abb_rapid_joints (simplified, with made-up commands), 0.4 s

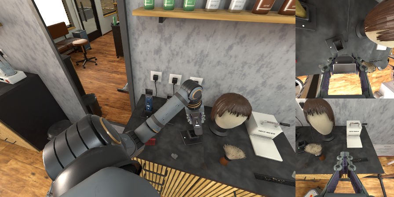R joints 13 8 104 40 -70 147, 618 -130 206, 65 52 -55, 61 -79 -3, 0. L joints 18 18 110 28 -107 59, 538 251 190, 33 -14 -93, 70 -63 34, 43. Torso joints 850. Camera 103 69 710, 42 60 -68, 82 -58 0
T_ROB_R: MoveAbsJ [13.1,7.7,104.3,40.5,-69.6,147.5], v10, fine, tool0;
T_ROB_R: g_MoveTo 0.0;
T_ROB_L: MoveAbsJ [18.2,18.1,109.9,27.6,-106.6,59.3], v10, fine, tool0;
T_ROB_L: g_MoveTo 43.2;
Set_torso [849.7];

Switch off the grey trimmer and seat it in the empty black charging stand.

T_ROB_R: MoveAbsJ [30.1,1.9,92.2,46.4,-91.4,150.8], v200, fine, tool0;
T_ROB_R: g_MoveTo 0.1;
T_ROB_L: MoveAbsJ [31.7,4.7,97.8,28.1,-107.9,80.3], v300, fine, tool0;
T_ROB_L: g_MoveTo 33.7;
